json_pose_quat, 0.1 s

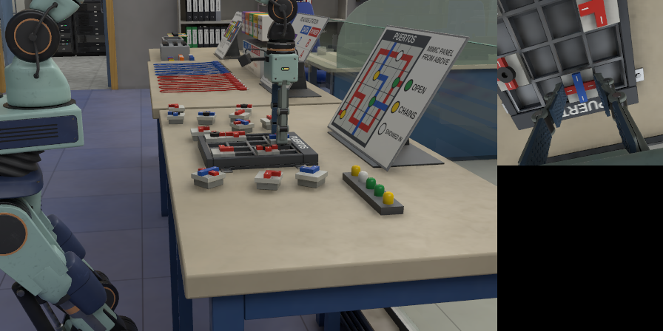R 537 -143 897, -1 1 -100, 26 97 0, 46. Base. Camera -114 -1401 1217, 40 88 -27, 91 -42 0
{"arm": {"position": [0.537, -0.143, 0.897], "rotation": [0.005, -0.132, -0.991, -0.003], "gripper": 0.046}, "base": [0.000, 0.000, 0.000]}

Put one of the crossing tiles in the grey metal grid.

{"arm": {"position": [0.537, -0.143, 0.896], "rotation": [0.004, -0.132, -0.991, -0.003], "gripper": 0.061}}
